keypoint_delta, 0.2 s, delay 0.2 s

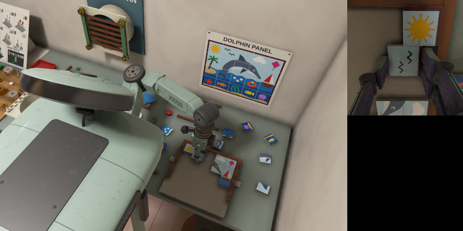R 145 1008 663, 0 100 0, 39 0 92, 44. Base. Camera 1040, 3 76 65, 100 -4 0

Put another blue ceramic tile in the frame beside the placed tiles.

R500500500496500491504500509 B500500500
